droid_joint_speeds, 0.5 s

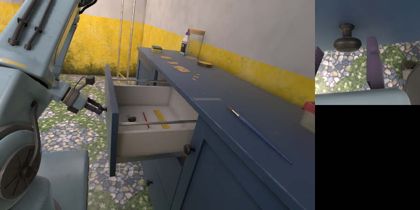R joints -69 46 29 129 -113 95 -46, 211 375 90, 85 -7 -53, 1 -99 14, 63. Torso joints 294. Camera 207 -221 431, 33 83 -44, 94 -29 15

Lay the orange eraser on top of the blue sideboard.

[-0.02, -0.40, 0.17, 0.03, 0.25, 0.08, -0.21, 0.12, 0.000]
